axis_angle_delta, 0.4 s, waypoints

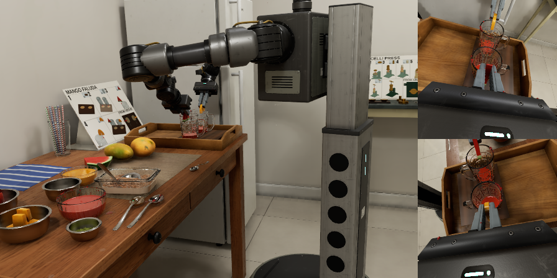R 606 -180 909, -16 65 -74, 97 24 0, 10. L 557 17 909, 19 -79 -58, -97 -24 0, 11. Base. Camera -450 1327 1178, 55 -80 -23, -83 -55 -4

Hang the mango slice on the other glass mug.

right position: 0.0 0.0 0.0; rotation: -0.39 -0.92 -0.06 0.1; gripper: 3.5
left position: 0.0 0.0 0.0; gripper: 3.6
base: 0.0 0.0 0.0
